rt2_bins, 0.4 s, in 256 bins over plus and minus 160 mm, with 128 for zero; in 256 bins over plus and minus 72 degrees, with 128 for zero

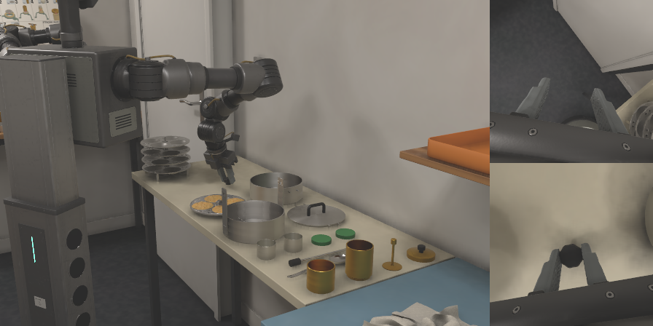R 475 -271 833, 39 -6 -92, -16 -99 -1, 29. L 540 394 1078, 42 6 -91, 14 -99 0, 60. Base. Camera -1203 -1270 1455, 84 47 -28, 48 -88 -1

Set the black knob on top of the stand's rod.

0 120 138 195 128 128 136 255 128 128 128 128 128 128 116 128 128 128
